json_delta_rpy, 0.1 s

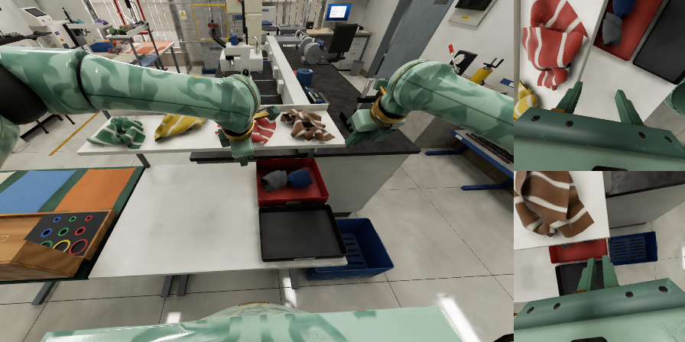R 510 -313 350, 37 4 -93, 9 -100 -1, 13. L 487 20 345, 42 0 -91, -89 -17 -42, 61. Base. Head -3 48. Camera 115 -4 673, 67 -3 -74, -5 -100 0

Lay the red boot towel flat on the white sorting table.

{"right": {"position": {"x": 0.2, "y": 0.0, "z": 1.3}}, "left": {"position": {"x": 0.1, "y": -0.2, "z": 1.4}}}
